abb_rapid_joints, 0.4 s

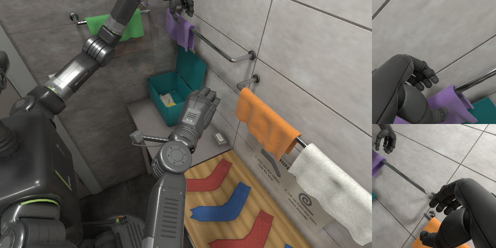R joints 122 61 -100 121 -135 22 -114, 484 -96 1349, 60 51 -62, 47 40 78, 43, tips 15 18 125, 21 75 126, 4 75 126, -13 77 121, -28 78 109. L joints 105 30 -41 49 44 -85 8, 654 360 1417, 33 3 -94, -94 -7 -33, 43, tips 15 -18 124, 21 -76 125, 4 -76 125, -12 -77 121, -28 -78 110. Torso joints 370. Base. Camera 250 -476 1755, 30 61 -73, 90 -44 0
T_ROB_R: MoveAbsJ [122.3,61.0,-100.2,121.3,-134.9,21.5,-113.8], vmax, fine, tool0;
T_ROB_R: g_MoveTo 42.5;
T_ROB_R: Set_thumb [15.1,17.9,124.7];
T_ROB_R: Set_index [20.9,75.3,125.6];
T_ROB_R: Set_middle [3.7,75.4,125.7];
T_ROB_R: Set_ring [-12.5,76.7,121.3];
T_ROB_R: Set_little [-27.8,78.4,109.3];
T_ROB_L: MoveAbsJ [105.4,30.2,-40.5,49.5,44.3,-84.9,8.4], vmax, fine, tool0;
T_ROB_L: g_MoveTo 43.3;
T_ROB_L: Set_thumb [14.9,-17.7,124.5];
T_ROB_L: Set_index [21.1,-76.0,125.5];
T_ROB_L: Set_middle [4.2,-75.9,125.2];
T_ROB_L: Set_ring [-12.3,-76.6,121.3];
T_ROB_L: Set_little [-27.8,-78.3,109.5];
Set_torso [370.2];
Set_base [0.0,0.0,0.0];

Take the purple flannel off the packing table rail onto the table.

T_ROB_R: MoveAbsJ [123.0,60.7,-100.4,120.7,-133.8,21.3,-114.4], vmax, fine, tool0;
T_ROB_R: g_MoveTo 42.8;
T_ROB_R: Set_thumb [15.4,18.2,124.7];
T_ROB_R: Set_index [20.9,75.4,125.6];
T_ROB_R: Set_middle [3.8,74.8,125.7];
T_ROB_R: Set_ring [-12.5,76.8,121.3];
T_ROB_R: Set_little [-27.8,78.5,109.3];
T_ROB_L: MoveAbsJ [103.7,29.6,-40.3,46.1,43.8,-80.4,6.5], vmax, fine, tool0;
T_ROB_L: g_MoveTo 41.3;
T_ROB_L: Set_thumb [14.9,-18.7,124.5];
T_ROB_L: Set_index [21.1,-75.0,125.5];
T_ROB_L: Set_middle [3.2,-75.8,125.2];
T_ROB_L: Set_ring [-12.3,-74.5,121.3];
T_ROB_L: Set_little [-27.8,-77.3,109.5];
